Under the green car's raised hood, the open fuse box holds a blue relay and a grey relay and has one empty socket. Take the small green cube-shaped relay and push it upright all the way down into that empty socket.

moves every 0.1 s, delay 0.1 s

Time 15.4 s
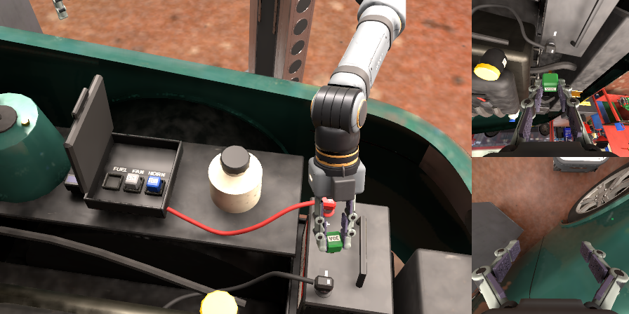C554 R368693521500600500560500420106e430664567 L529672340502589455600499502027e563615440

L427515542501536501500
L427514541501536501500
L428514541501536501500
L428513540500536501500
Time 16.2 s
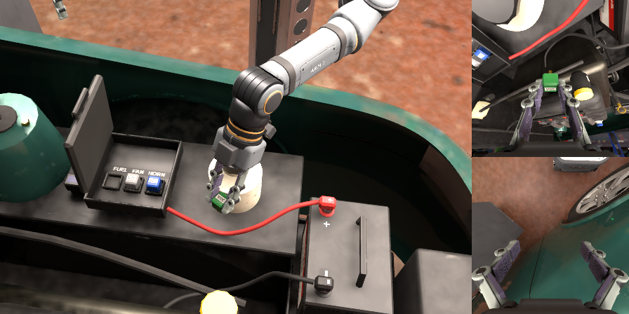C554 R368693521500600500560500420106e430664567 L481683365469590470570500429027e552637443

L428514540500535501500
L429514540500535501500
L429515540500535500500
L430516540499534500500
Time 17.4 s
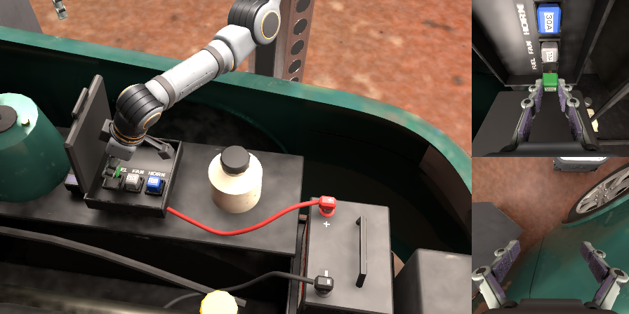C554 R368693521500600500560500420106e430664567 L425703395457590507485500401027e503651453

hold
R500499501
hold
hold
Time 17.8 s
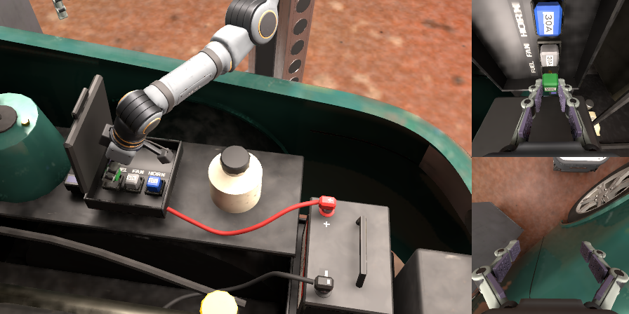C554 R368693521500600500560500420106e430664567 L425705395456590506485500401027e503651454

hold
hold
hold
L501499500
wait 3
L501498501
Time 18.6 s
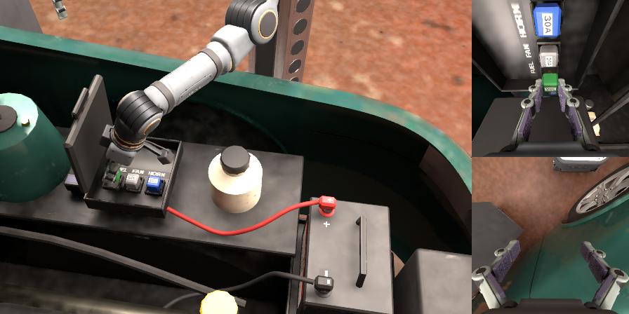C554 R368693521500600500560500420106e430664567 L425705394457590506485500401027e503651453

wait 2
L500500501
L499501502
L497503502
L497504503
L496504502
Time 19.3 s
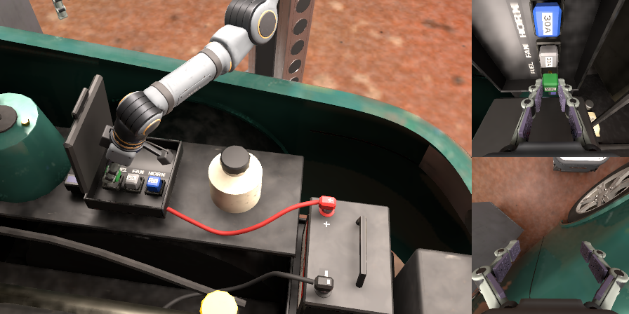C554 R368693521500600500560500420106e430664567 L424706395457590507485500401027e502651454

L497504502
L497504502500499500500
L499505502
L500505502
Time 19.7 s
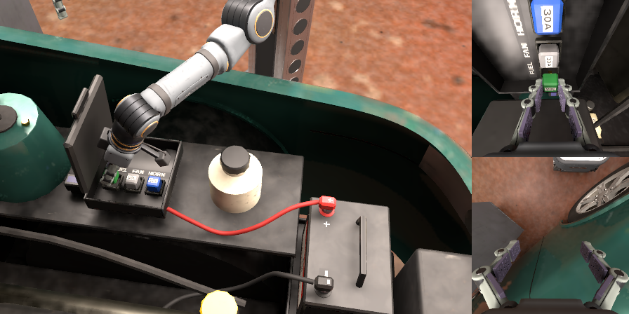C554 R368693521500600500560500420106e430664567 L423708395457590507486500401027e500650454

L500505501
L501505501
L501505501
L501505502
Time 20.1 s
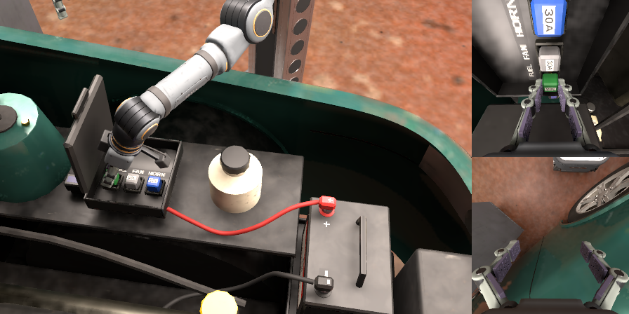C554 R368693521500600500560500420106e430664567 L423711395457590506486500401027e500650454

L501505502
L500504502
L501505501
L501506501
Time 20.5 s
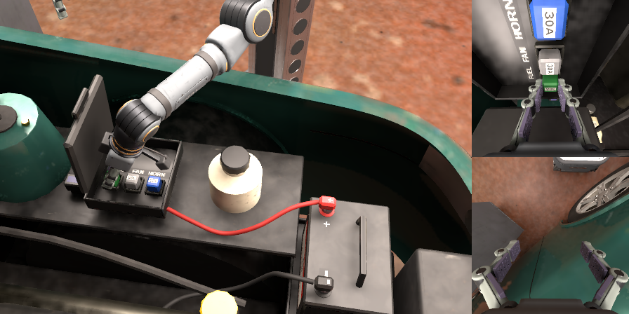C554 R368693521500600500560500420106e430664567 L423712395456590506486500401027e500650454

L501508501
L501510501
L500500501
hold
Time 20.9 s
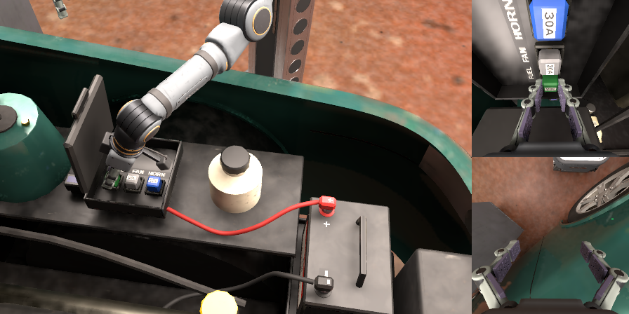C554 R368693521500600500560500420106e430663566 L423712395456589506486500401027e499649454

hold
hold
hold
hold
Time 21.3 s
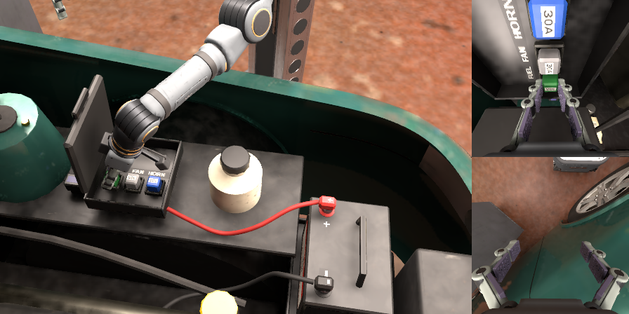C554 R368693521500600500560500420106e430664567 L423712395456590506486500401027e499650454

L501500502499500500517
L501499502
L502495502
L504489501
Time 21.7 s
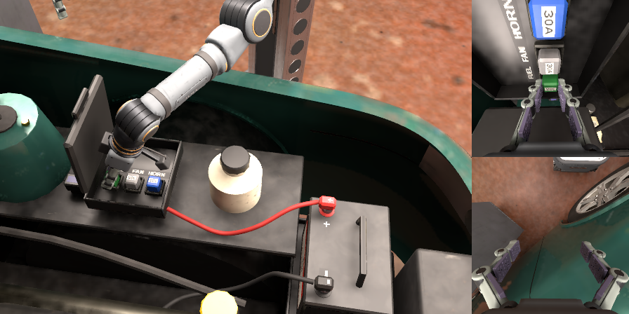C554 R368693521500600500560500420106e430664567 L423712395456590506486500401034e500651454

L508478500
L512468499500500499500
L518459498500500497500
L523455498500500496500
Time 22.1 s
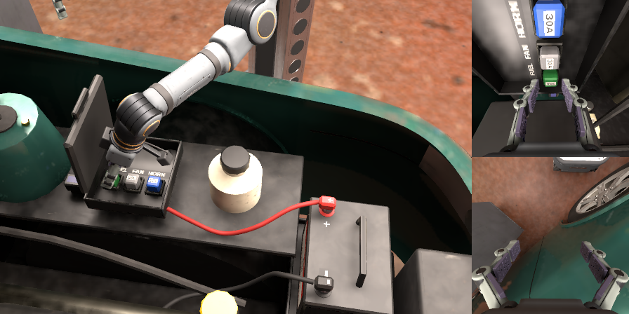C554 R368693521500600500560500420106e430664567 L425705395457590505487499401044e504652454

L525455497499500495500
L523460498
L518469499500500496500
L513478499
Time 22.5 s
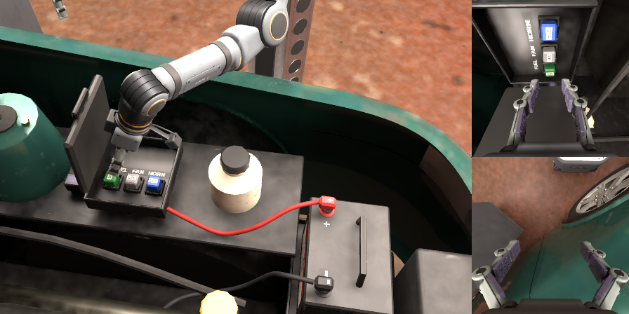C554 R368693521500600500560500420106e430664567 L433691394461592504487499401044e510651451

L508487500
hold
hold
hold
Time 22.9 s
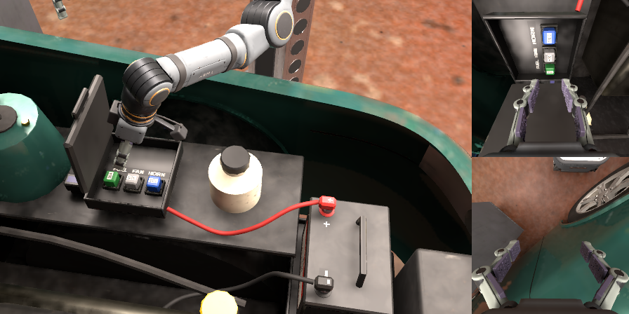C554 R368693521500600500560500420106e430664567 L436687393463593505487500401044e511651450

hold
hold
hold
hold
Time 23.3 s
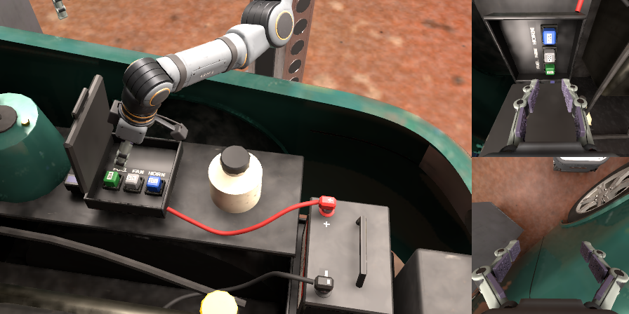C554 R368693521500600500560500420106e430664567 L436687393463593505487500401044e511651450

hold
hold
hold
hold
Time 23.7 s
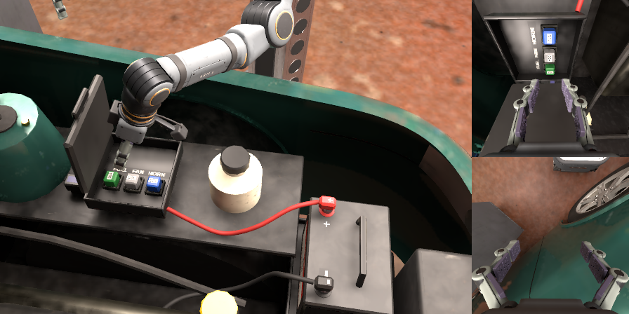C554 R368693521500600500560500420106e430664567 L436687393463593505487500401044e511651450

done
